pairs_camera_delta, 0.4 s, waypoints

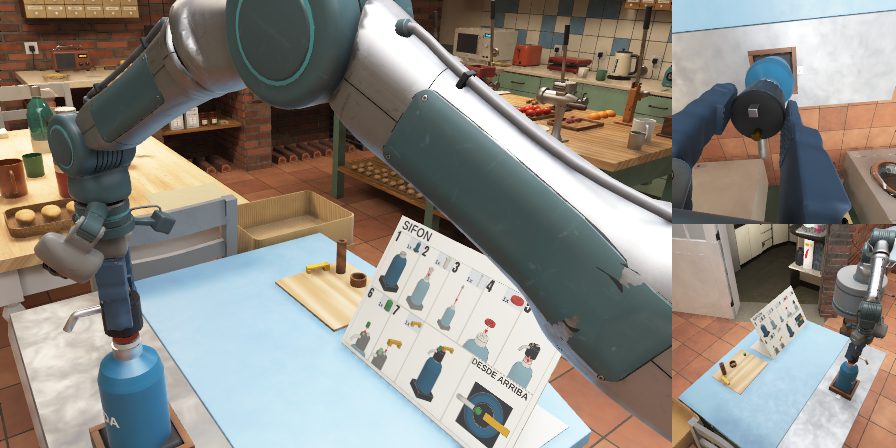R -297 129 741, -3 92 39, 24 39 -89, 52. Base. Camera 1496, 3 -92 -40

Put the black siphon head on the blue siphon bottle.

position x=-1 y=+21 z=+10 rotation rx=+0.1 ry=+0.0 rz=+0.1 grip=-9 | base forward=+0 left=+0 turn_left=+0.0
